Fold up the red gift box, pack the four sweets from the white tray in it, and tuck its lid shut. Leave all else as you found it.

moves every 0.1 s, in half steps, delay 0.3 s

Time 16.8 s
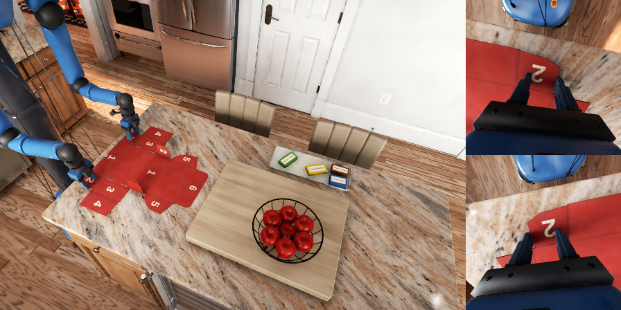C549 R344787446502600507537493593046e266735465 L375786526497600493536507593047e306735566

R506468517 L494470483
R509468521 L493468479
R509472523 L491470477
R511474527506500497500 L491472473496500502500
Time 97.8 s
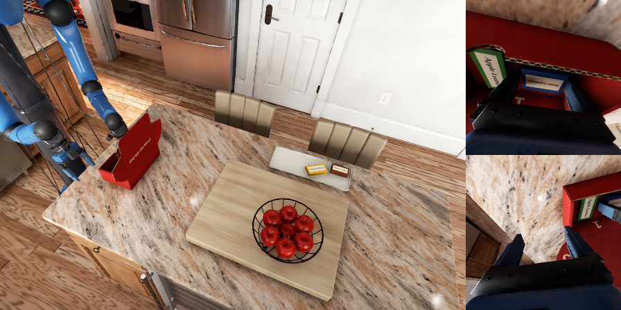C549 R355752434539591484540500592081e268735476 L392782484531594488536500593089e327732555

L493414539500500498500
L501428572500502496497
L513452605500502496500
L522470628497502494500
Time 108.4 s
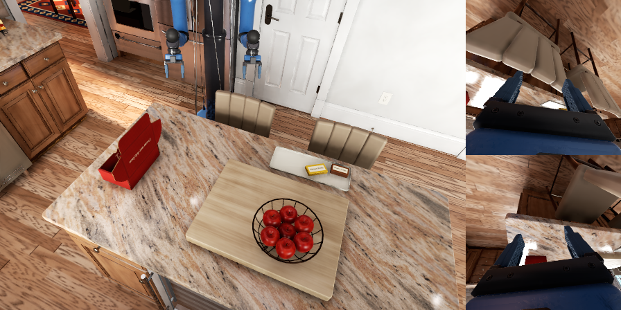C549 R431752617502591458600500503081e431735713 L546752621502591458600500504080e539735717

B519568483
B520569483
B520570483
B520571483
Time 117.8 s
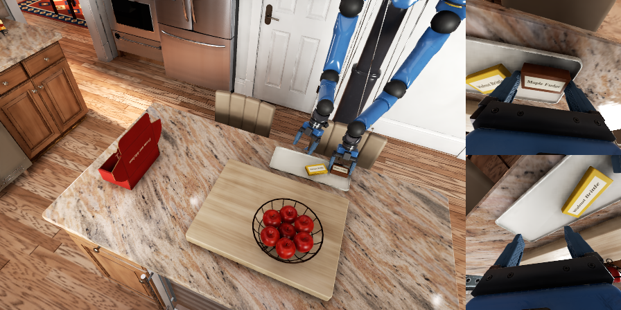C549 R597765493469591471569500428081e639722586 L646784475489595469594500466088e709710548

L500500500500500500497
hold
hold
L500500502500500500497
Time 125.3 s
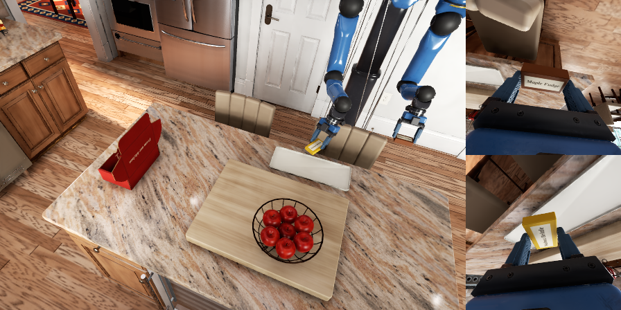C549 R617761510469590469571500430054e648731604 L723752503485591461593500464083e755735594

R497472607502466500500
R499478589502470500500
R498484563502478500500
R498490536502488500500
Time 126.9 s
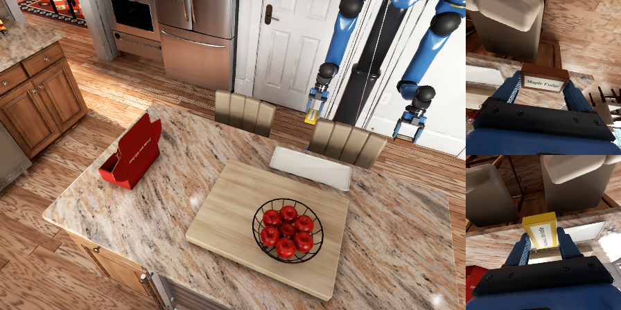C549 R616752545485591461593500464054e654735633 L723752503485591461593500464083e754735595

B497490503
B497488503
B496486503
B496483504
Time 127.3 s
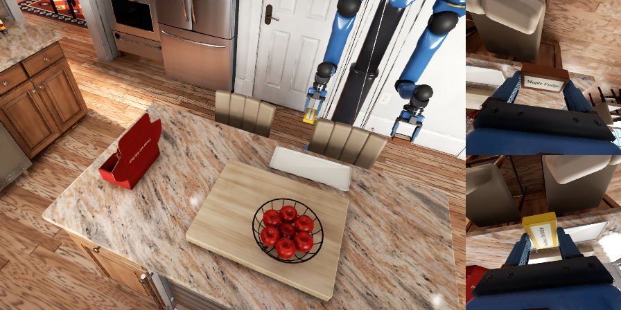C549 R613752547485591461593500464054e651735635 L720752506485591460593499464083e751735597

B495482504
B495480504
B495478505
B494476506
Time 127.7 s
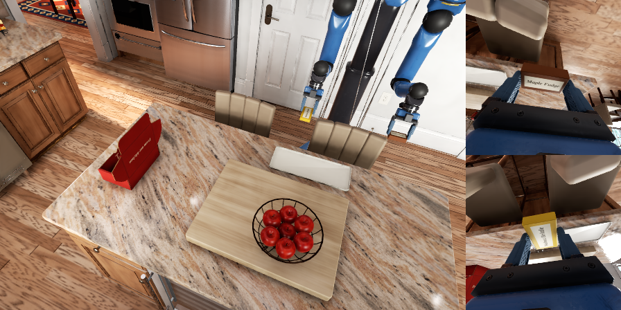C549 R608752550485591461594500465054e645735638 L716752510486591460594500465083e746735602

R500500500 B493475506
B493473506
B493471507
B493470507
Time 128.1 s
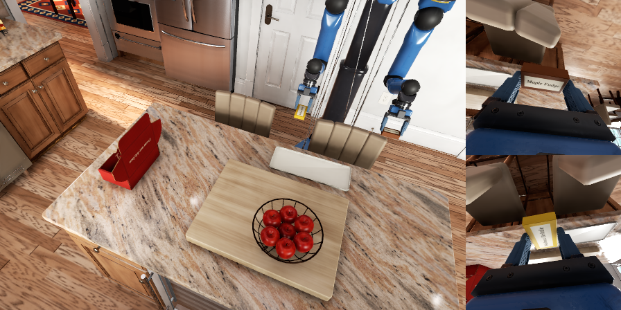C549 R601752554486591460594500467054e636735644 L709752516486591460594500467083e737735609

B492468507
B491466508
B491465508
B491464508
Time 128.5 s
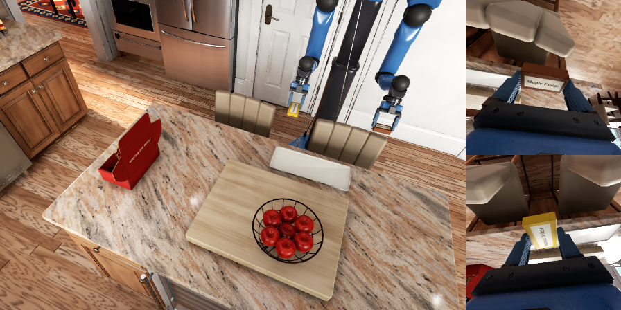C549 R590752561487591460595500469054e624735650 L699752525487591460595500469083e726735617

B491462509
B490461510
B490459509
B489458509
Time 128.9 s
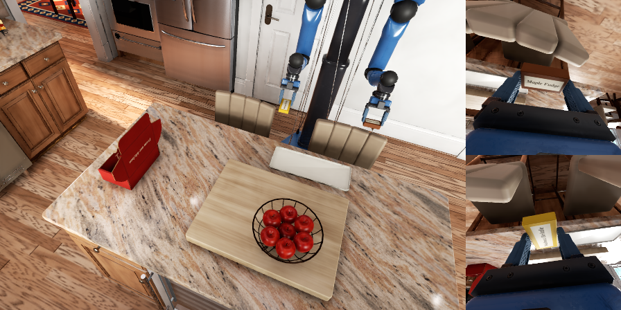C549 R579752566488591460596500471054e610735657 L689752534488591459596500471083e713735627

B489456510
B489455511
B489454511
B489454511
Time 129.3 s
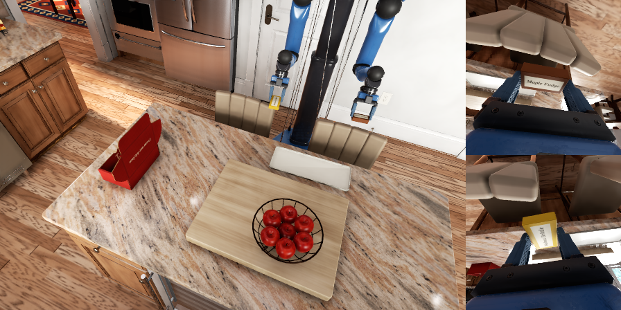C549 R565752573489591459597500474054e593735665 L676752544490591459597500474083e697735638

B488453511
B488452511
B488450511
B488449511
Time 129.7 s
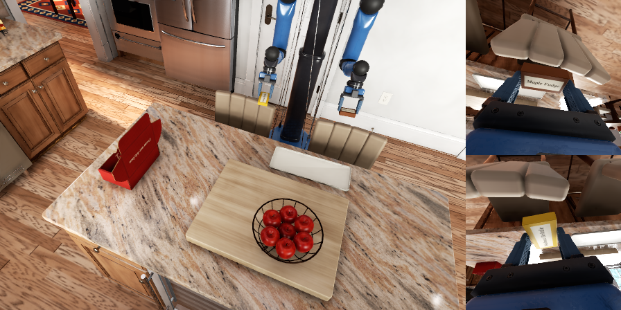C549 R550752581491591459597500478054e575735674 L662752555491591459597499478083e679735650

B487449512
B487449512
B487448512
B487447512
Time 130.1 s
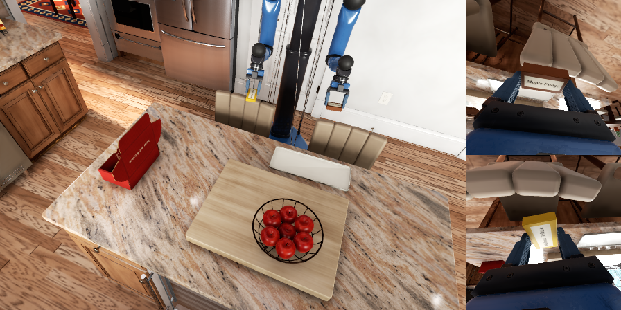C549 R532752588492591459598500481054e554735682 L645752567493591458598499481083e660735662

B487447513
B487446513
B487446512
B486446512
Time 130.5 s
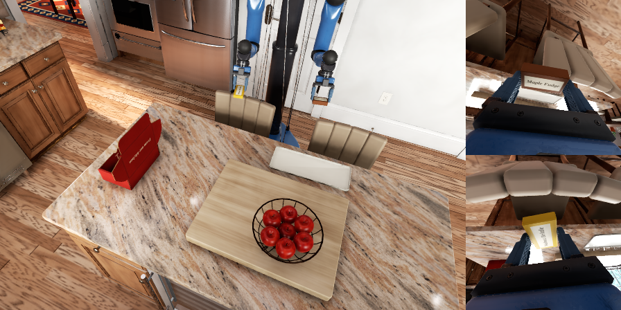C549 R514752595494591458599500485054e532735690 L628752578494591458599500485083e639735674

B486446512
B487446513
B487446513
B486446513
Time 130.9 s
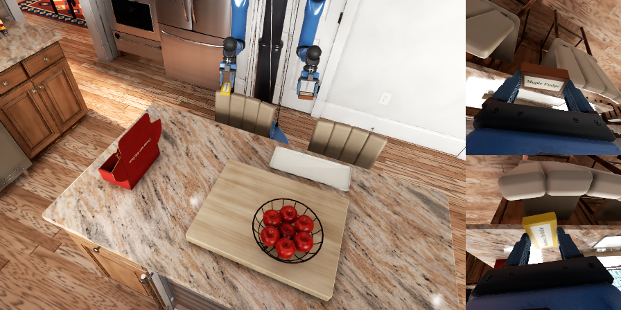C549 R495752602495591458599500489054e509735697 L609752589496591458599499489083e616735685

B486446512
B487446512
B487446512
B487446513
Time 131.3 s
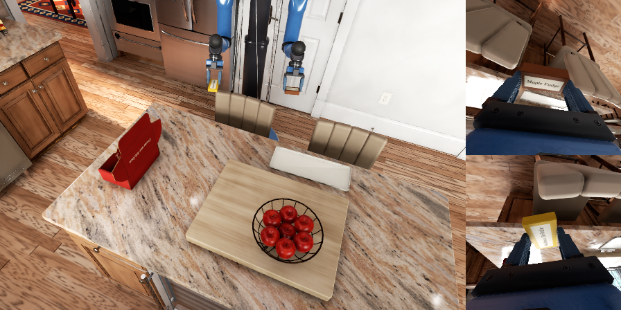C549 R473752609497591458600500493054e486735703 L588752601498591458600500493083e594735696

B487446513
B487447512
B487448512
B487448512
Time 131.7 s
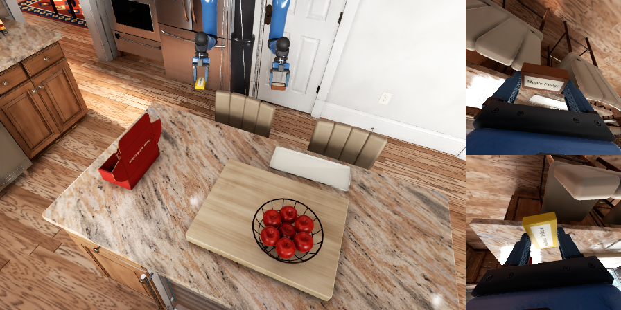C549 R454752613499591458600500497054e463735709 L569752610499591458600499497083e571735705

B487449512
B488450511
B488451511
B488451511
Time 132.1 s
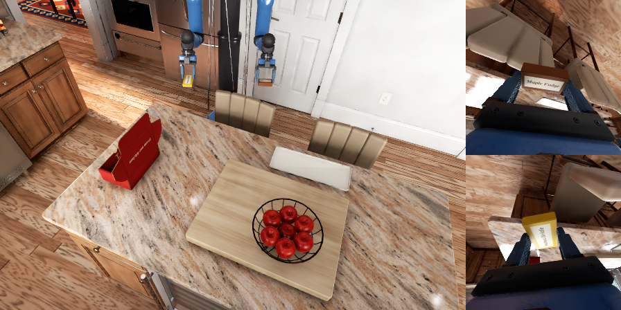C549 R435752617500591458600500501054e441735713 L550752619501591458600499501083e548735714

B488452511
B488453511
B489455511
B489456510
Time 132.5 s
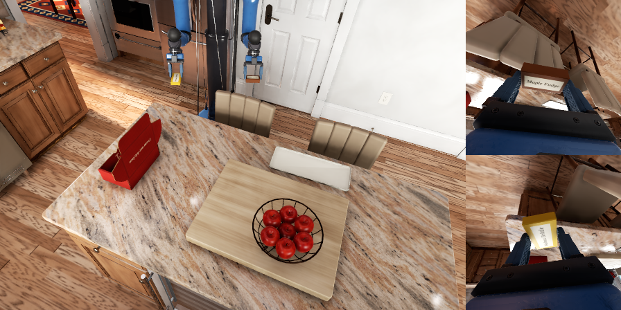C549 R419752620502591458600500504054e419735716 L534752625502591458600499504083e527735721

B489457510
B489458510
B490459510
B491460509
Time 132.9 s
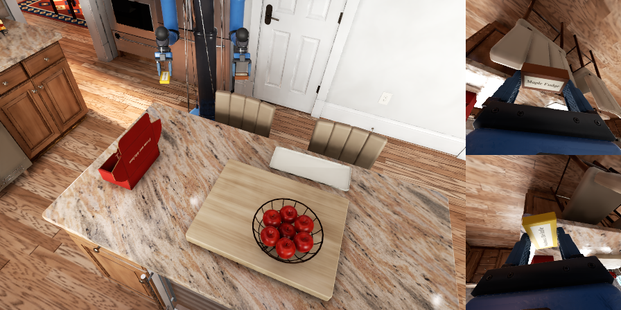C549 R401752623503591458600500507054e400735719 L516752632504591458600499507083e507735727

B491462509
B491464508
B491465508
B491466508
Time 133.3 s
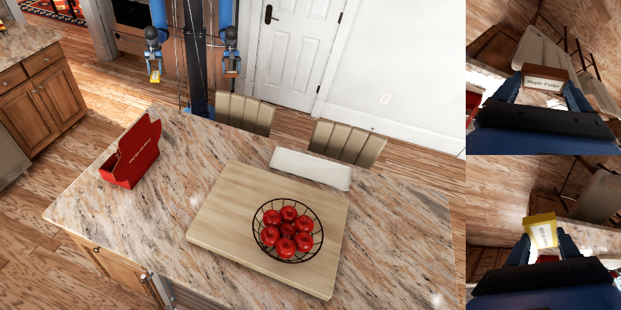C549 R387752624504591458599500510054e382735720 L501752636505591458599499510083e489735731

B492468508
B492470507
B493471506
B493473506
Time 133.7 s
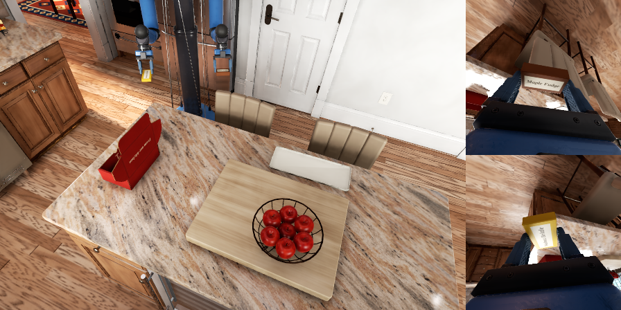C549 R374752625505591458599500513054e368735721 L488752640506591458599499513083e474735735

B494475506
B494477506
B494478505
B495480504
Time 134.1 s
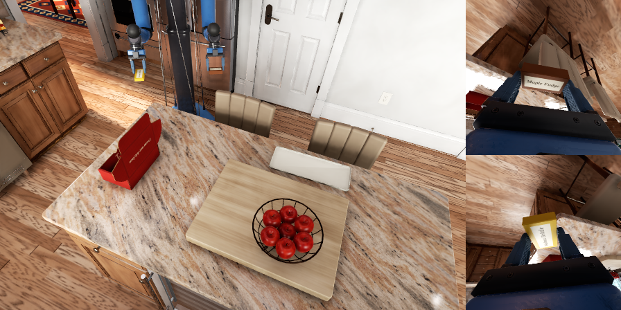C549 R365752626506591458599500514054e356735722 L478752643507591458599499515083e462735737

B495482504
B496484504
B496485504
B497487503
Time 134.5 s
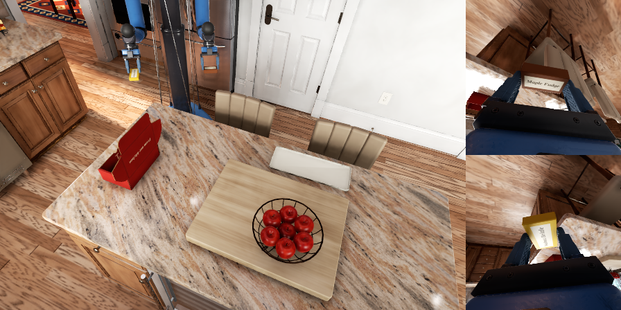C549 R358752627507591458599500516054e347735722 L471752645507591458599499516083e453735739

B497489502
B498492502
B498494502
B499495501
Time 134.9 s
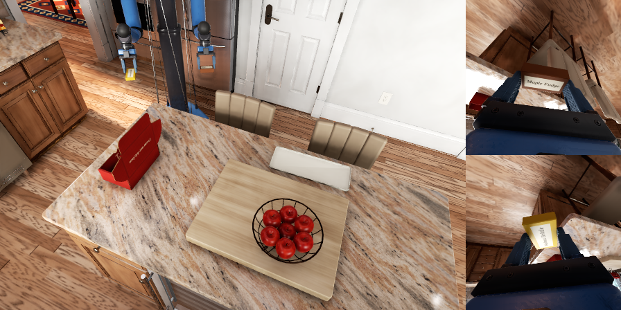C549 R353752627507591459599500517054e341735722 L466752646508591459599499517083e447735740

hold
hold
B501497502
B502493504
